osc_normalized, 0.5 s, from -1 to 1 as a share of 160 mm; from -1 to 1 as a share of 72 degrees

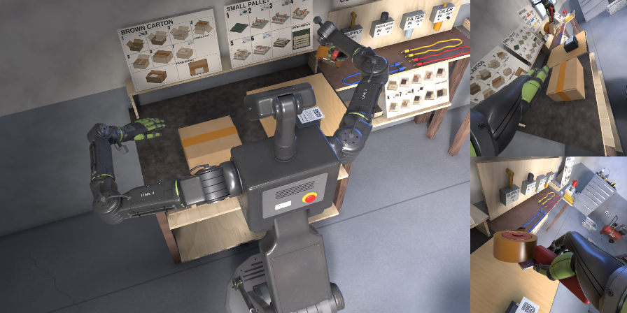R 617 -489 309, 14 7 -99, 12 -99 -5, 10, tips 31 26 125, 21 58 125, 5 43 112, -12 28 85, -18 22 76. L 456 386 272, 11 -21 -97, -44 87 -23, 29, tips 56 -104 74, 27 -143 97, 4 -153 102, -18 -145 97, -40 -124 85. Base. Camera -690 320 1481, 62 -15 -77, -31 -95 -6

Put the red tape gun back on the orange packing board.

[0.054, -0.037, -0.013, -0.087, 0.016, 0.273, 1.00, 0.000, 0.000, 0.000, 0.000, 0.000, 0.000, 0.000, 0.000, 0.000, 0.000, 0.000, 0.000, 0.000, 0.000, 0.000, 0.000, 0.000, 0.000, 0.000, 0.000, 0.000, 0.39, 0.000, 0.000, 0.000, 0.000, 0.000, 0.000, 0.000, 0.000, 0.000, 0.000, 0.000, 0.000, 0.000, 0.000, 0.000, 0.000, 0.000, 0.000]
